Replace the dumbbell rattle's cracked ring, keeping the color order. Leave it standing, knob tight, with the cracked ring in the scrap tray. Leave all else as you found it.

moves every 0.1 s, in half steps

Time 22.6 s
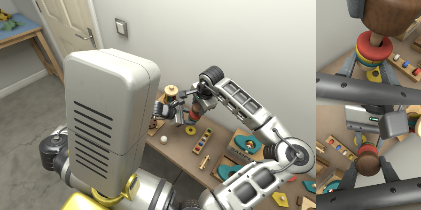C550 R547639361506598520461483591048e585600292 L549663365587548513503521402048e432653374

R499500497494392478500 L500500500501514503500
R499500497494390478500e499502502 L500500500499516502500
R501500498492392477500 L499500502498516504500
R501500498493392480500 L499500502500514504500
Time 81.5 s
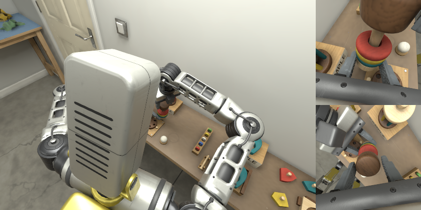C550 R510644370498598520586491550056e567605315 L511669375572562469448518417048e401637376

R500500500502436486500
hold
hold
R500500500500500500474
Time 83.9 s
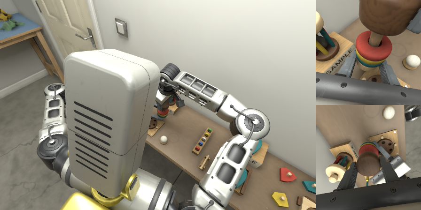C550 R510645370498598520425512435048e566597313 L511670375583556500485521403048e394633373

R500498500498608521500e494480493 L500498500502484496500
R500500500498608521500 L502498501502484496500
R500500500498608521500 L500500500502484496500e496508498
R500500500497608523500 L500500500502484496500
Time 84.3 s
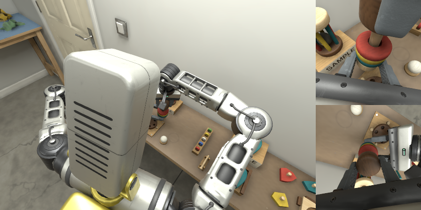C550 R510645370498598520401496510048e565594311 L511669375583554510498522402048e393635373

R500500500498610521500 L500498500501486498500
R500500500498610521500 L500498500501486498500
R500500500498608521500 L500498500502486496500
R500500500498608521500e491478490 L500500500502488496500
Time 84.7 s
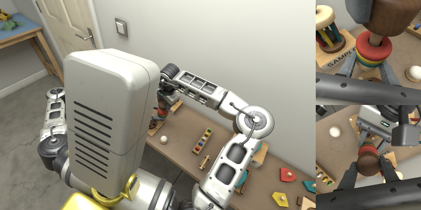C550 R510645370498598520441483579048e564591310 L511669375583552519509521403048e394638373

R500500500498608521500 L499498502502490496500
R500500500497608523500 L499498502501490498500
R500502500497608523500 L500498500501490498500
R501500498496602520500 L500498500501490498500
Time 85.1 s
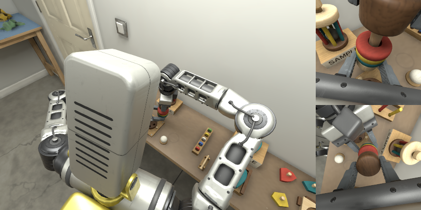C550 R510645371498598521520480596048e562586308 L511669375582551525516521404048e394642372

R501500498497564512500
hold
hold
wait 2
R500502500498500499510
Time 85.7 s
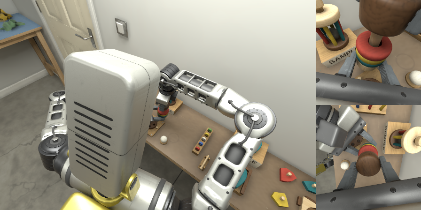C550 R510645370498598521538481591048e562584307 L511669375582551526518522404048e395642372

R500502500498500499508 L499500502501500498500
R498500499
hold
R500498500500494500500
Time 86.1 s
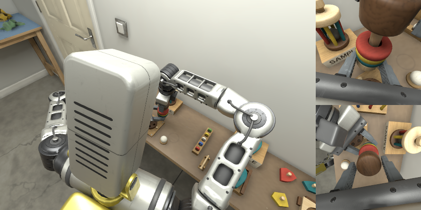C550 R510645370499598520538482591056e561585308 L511669376582550527518522404048e394643372

R500500500501456492500 L501500498499504502500
R500500500503414484500 L501500498499508502500
R500500500502394479500e508514506 L500500500499508502500
R500500500503392477500 L498500499499510502500
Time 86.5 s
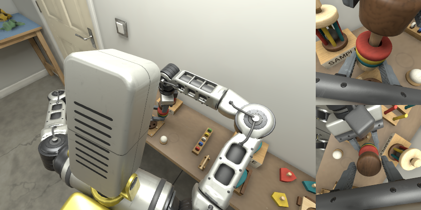C550 R510645370498598520484480597056e563587309 L511669376583551523513522403048e394641372

R500500500503392477500 L499500497501512503500
R501500498501392477500 L500500500501512503500
R502500501503392477500 L500500500499512502500
R502500501502392479500 L500498500499514502500
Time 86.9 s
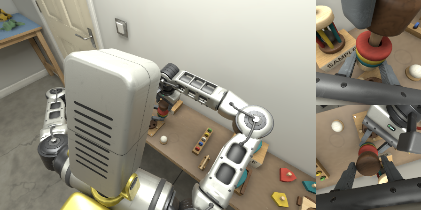C550 R510645370499598520416488554056e565591310 L511669375584553515504522403048e393638372

R500500500502392479500 L498500499500516504500e498472504
R500500500503392477500 L500498500500516504500
R500500500503392477500 L500500500498516504500
R500500500503392477500e502510505 L501500498498516504500
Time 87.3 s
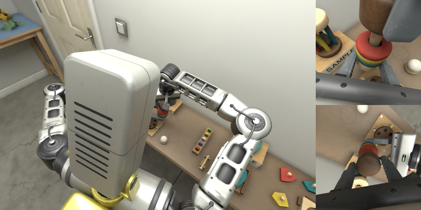C550 R510645370499598520401502485056e566596312 L511669375583555507493522403048e393632373

R500502500501392478500 L501500498500516504500
R498500499501392478500 L499498497501518503500e507482503
R500500500503392477500 L498500499499518502500
R500500500503392477500 L499500502498516504500
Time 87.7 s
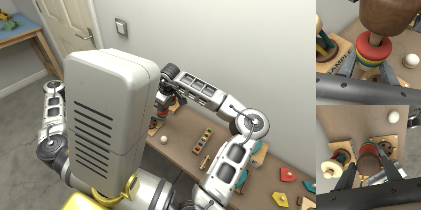C550 R510645370499598520453517413056e566598313 L511669375582557495479521405048e394629374

R500500500502392479500 L500500500500516504500
R500500500501392478500 L501500498501518503500
R500500500501392477500e499504502 L501500498499516502500
R500500500503390477500 L500498500498516504500
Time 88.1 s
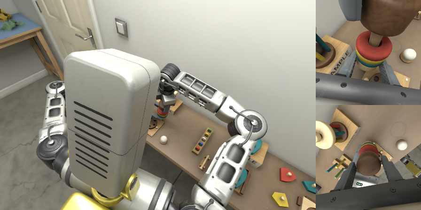C550 R510645370499598520534519408056e567601314 L511669375579559484467520408048e396631375

R500500500502392479500 L498498499498516504500
R500500500502392479500 L500500500499514502500
R500500500501392477500 L500500500501512503500e509496504
R500500500501392477500 L500498500501512503500
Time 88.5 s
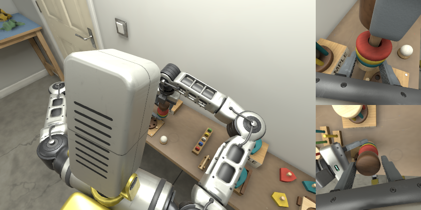C550 R510645370499598520592509463056e567603315 L511669375575561476456519412048e398632375

R500500500502392479500 L498498499499512502500
R500500500502392479500 L500500500499510502500
R500500500503392477500 L501500498499508502500
R500500500502398479500e499500502 L500500500499508502500
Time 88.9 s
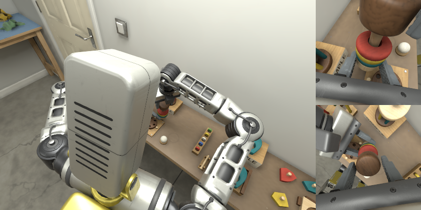C550 R510645370498598520594495532056e567606315 L511669375573562470450518416048e401632376

R500500500501436487500
hold
hold
R500500500500500500488
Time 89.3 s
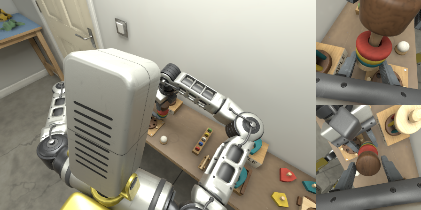C550 R510645370498598520575488565056e567605315 L511669375571562468447518417048e401632376

hold
hold
hold
R500500500500508500500
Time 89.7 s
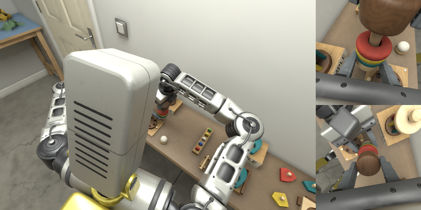C550 R510645370498598520575488566049e567605315 L511669375571562468447518417048e401632376

R500500500499542508495 L500498500501496498500
R500500500497580516500 L500498500501492498500
R500500500498596519500 L500500500501490498500
R500502500498598519500 L500500500501488498500
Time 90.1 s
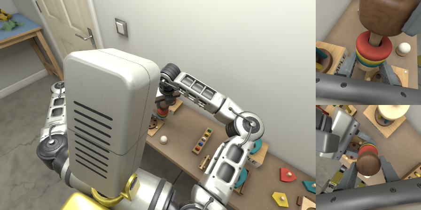C550 R510645370498598520597497522049e567604315 L511669375574561472452519414048e400632376

R500500500498600521500 L500500500501486498500
R500500500498600521500 L500498500501484498500
R500500500498600519500 L499498502502484496500
R500500500498600519500e498484495 L500498500502484496500
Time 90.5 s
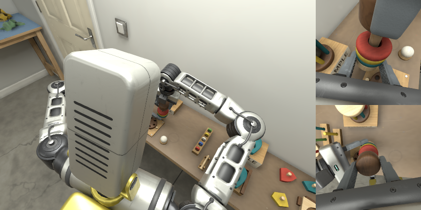C550 R510645370498598520586512450049e567603315 L511669375578560481462520410048e397631375

R500500500498600519500 L500500500500482496500
R500500500498600519500 L500500500500480496500
R500500500498600521500 L497500501502480496500
R500500500498600521500 L498498499502480496500
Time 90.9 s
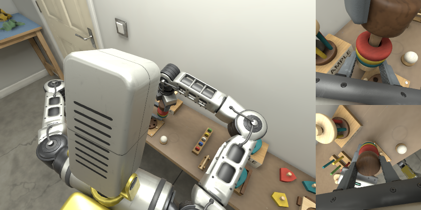C550 R510645371498598520535519408049e567601314 L511669375581558491474521406048e395628374

R501500498498600519500 L500498500502480496500
R500500500497600518500 L500498500502482496500
R500500500498600521500e496484494 L499500502500482496500
R500502500498600521500 L500500500501480494500e497516497
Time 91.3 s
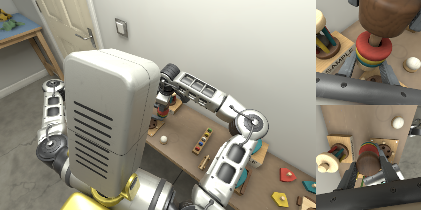C550 R510645370498598520460518410049e567598313 L511669375583556503489521403048e394628374

R500500500498600521500 L500500500502480496500
R500500500498600519500 L501498503502482496500
R500500500498600519500 L501498503502484496500
R498500499498600521500 L500498500500484496500
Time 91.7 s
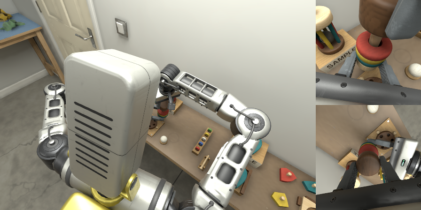C550 R511645370498598520408506462049e566596312 L511669375583553515503522403048e394633373

R498500499498600521500 L500498500499486497500
R500502500498600519500 L499498502499486497500
R500500500498600519500e494480493 L501498503500488496500
R500502500498596521500 L500498500499490497500
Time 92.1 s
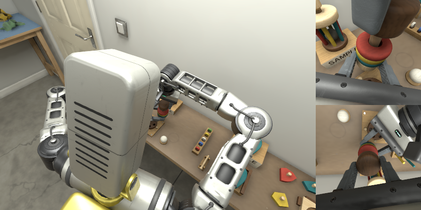C550 R510645371499598520407491536049e565593311 L511669375582551524514522403048e394638373

R500502500497578516500
R501502498499560513500
R500502500500552511500
R500502500498552510500
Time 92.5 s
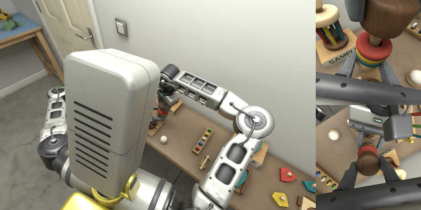C550 R510645370498598520441483579049e564590310 L511669375582551526517522404048e395638373

R500502500498552510500
R500502500500552511500
R500502500500550511500
R500500500498548510500 L500498500501498498500
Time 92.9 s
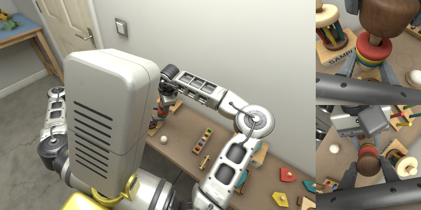C550 R510645371498598520475480595049e564589309 L511669375582551525516522404048e395638373

R500500500499530506500
R500500500499512502500
hold
L499500502500494500500
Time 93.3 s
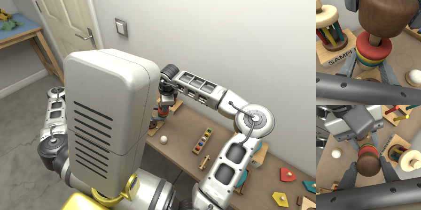C550 R510645370498598520492480598049e563588309 L511669375582551525516522404047e394638373

R500500500500504500500
hold
hold
R501496498499502502511
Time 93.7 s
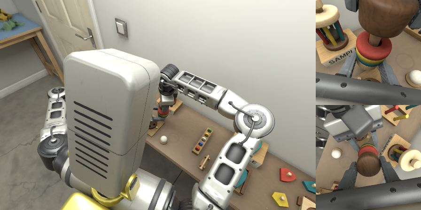C550 R510645371499598520492480598049e563588309 L511669375582551526517522404047e395638373

R499488497
R500470496
R499456491500502500500
R501442487e493472480
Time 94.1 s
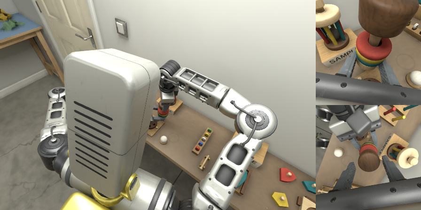C550 R510641370498598520493480598060e563586308 L511669376582551527518522404047e395639373

R504434485504500502500 L503498499
R519436480509502504500 L513498501498500499500
R536444476517504507500 L530498502496500498500
R549458473521506511500 L556500502494498499500e559502519
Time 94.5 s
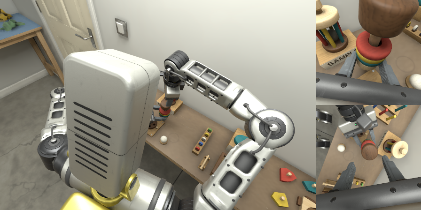C550 R514626365496596527496473596060e567581299 L514669376582551526518520404047e398639374

R553470473525506513500 L579500503491496501500e584504523
R556474472525506513500 L594504503491494501500e601510519
R555476473525506513500 L601510504490494498500e606514511
R555474473525506513500 L604514506490494498500
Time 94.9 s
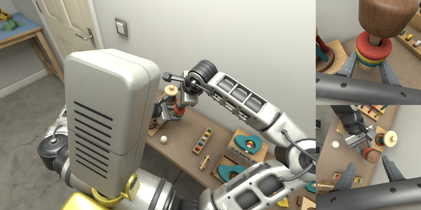C550 R525620360489590543503457590060e581585282 L531670376581553526521515403047e419641378

R555474473527506514500 L604516506489494500500
R554474471525506513500 L603518503489494500500
R553476473524506510500 L595522502490494498500e593510481
R546478478522506509500 L566532502494496499500
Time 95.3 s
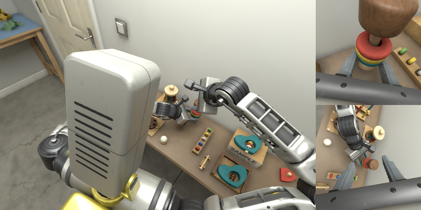C550 R538614353483577562512439578060e591594265 L556675377580555525526505404047e441644376

R537482481518504510500 L533542503496498498500
R526486485512504507500 L510538502
R519490491507502503500 L502526501
R511494496504502502500 L500512500
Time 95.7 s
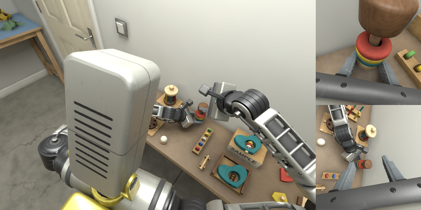C550 R544611350481569570518433572060e594600256 L560682378580555524527504404047e445648373

R503500499502500501500 L500504500500500500527
R500500500
hold
R500500500
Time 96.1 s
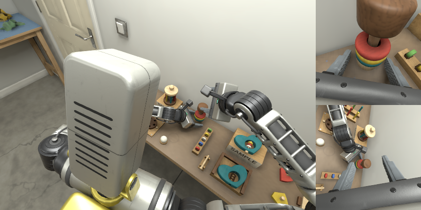C550 R545611349481568571518432571060e594601256 L561683378580555524527504404074e445648373

hold
hold
L490494498
L476486494
L457474488
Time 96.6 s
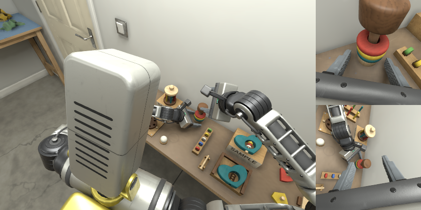C550 R545611350481568571518432571060e594601256 L557681376580555524527504404074e443648374

L444464483500500500506
L439450480
L437438480499500502508e449462517
L442434482e454456515
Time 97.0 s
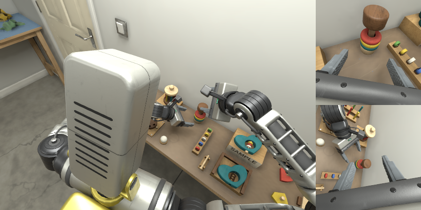C550 R545611350480568571518432571060e594601256 L543669372580555525527504404087e431643377

L450438485500500500503e459464511
L465454489e473470506
L479472493e483482504
L491488496
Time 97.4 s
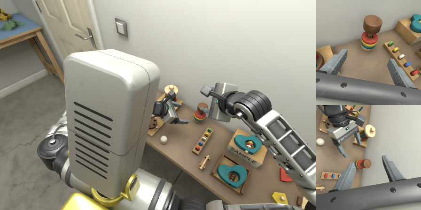C550 R545611349481568571518432571060e594601256 L537661370580555525527504404090e425637379

hold
hold
hold
hold
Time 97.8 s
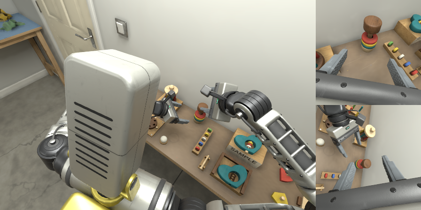C550 R545611349481568571518432571060e594601256 L537660370580555525527504404090e425637379

hold
hold
hold
hold
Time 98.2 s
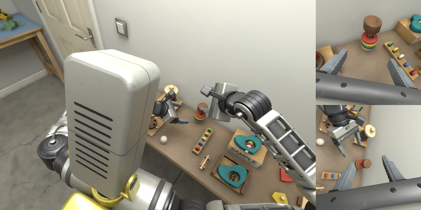C550 R545611350481568571518432571060e594601256 L537660370580555525527504404090e425637379

done
